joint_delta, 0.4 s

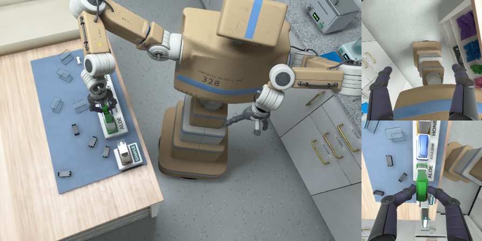R joints 6 126 -7 127 -66 28 13, 235 -480 228, -1 0 -100, -44 90 1, 17, tips 0 -17 146, 0 17 146. L joints 139 10 -96 114 -70 43 -70, 270 85 310, 0 0 -100, 0 -100 0, 126, tips 0 75 146, 0 -74 147. Torso joints 541. Base. Camera 703 -227 1269, -40 5 -91, -9 99 10

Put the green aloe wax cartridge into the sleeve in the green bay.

R437434475516531388515485t500515493i500477490 L500500500500500500500500 B500500500
